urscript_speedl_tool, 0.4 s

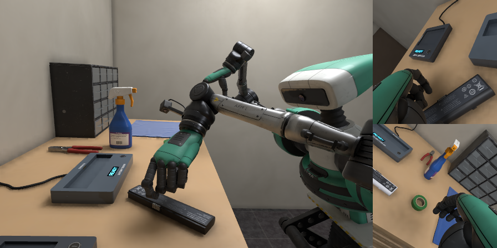R 105 98 846, 0 100 0, -100 0 -5, 74, tips 15 2 125, 21 91 125, 4 92 125, -12 92 122, -27 94 108. L -30 242 410, -3 100 -5, 56 5 82, 32, tips 15 -14 109, 16 -79 109, 6 -44 74, -10 -40 66, -22 -39 60. Camera 278, 1 22 98, 100 -5 0

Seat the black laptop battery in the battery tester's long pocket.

speedl(in_tool([0.000, 0.000, 0.000, 0.00, 0.00, 0.00]), a=5) # right
rq_move(57) # right
set_thumb([0.000, 0.000, 0.000]) # right
set_index([0.000, 0.000, 0.000]) # right
set_middle([0.000, 0.000, 0.000]) # right
set_ring([0.000, 0.000, 0.000]) # right
set_little([0.000, 0.000, 0.000]) # right
speedl(in_tool([-0.006, 0.005, 0.032, 0.00, 0.00, -0.05]), a=5) # left
rq_move(170) # left
set_thumb([0.000, 0.000, 0.000]) # left
set_index([0.000, 0.000, 0.000]) # left
set_middle([0.000, 0.000, 0.000]) # left
set_ring([0.000, 0.000, 0.000]) # left
set_little([0.000, 0.000, 0.000]) # left
